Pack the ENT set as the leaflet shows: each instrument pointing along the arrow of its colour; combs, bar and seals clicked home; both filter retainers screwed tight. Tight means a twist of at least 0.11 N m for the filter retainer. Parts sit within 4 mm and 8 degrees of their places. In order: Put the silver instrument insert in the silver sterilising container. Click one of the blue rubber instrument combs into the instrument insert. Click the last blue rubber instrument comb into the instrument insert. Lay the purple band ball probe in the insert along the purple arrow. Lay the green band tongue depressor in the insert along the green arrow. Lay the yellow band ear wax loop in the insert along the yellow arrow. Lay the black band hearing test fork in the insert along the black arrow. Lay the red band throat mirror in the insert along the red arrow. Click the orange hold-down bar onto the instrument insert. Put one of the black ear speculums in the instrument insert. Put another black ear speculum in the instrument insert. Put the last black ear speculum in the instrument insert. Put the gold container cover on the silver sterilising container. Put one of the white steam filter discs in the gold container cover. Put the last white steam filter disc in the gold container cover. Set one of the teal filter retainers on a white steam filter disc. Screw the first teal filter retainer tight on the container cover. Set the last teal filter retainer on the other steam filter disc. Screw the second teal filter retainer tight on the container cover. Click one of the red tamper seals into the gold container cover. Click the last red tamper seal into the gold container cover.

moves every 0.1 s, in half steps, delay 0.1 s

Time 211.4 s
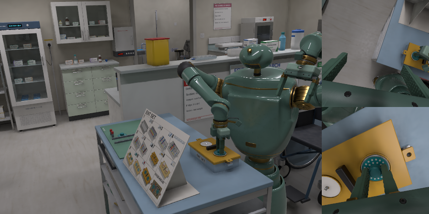C517 R569653553501600500510500401025e534561605 L623576501461589477450500586110e704567513

R498500499499576502500
R498500499499544502500
hold
R500500500
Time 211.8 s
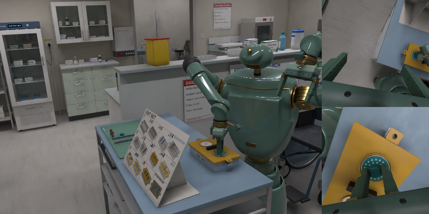C517 R569653553501600500455500411025e540555604 L624576501461589477450500586110e704567513

hold
R500500500500500500510
R500500500500500500509
hold
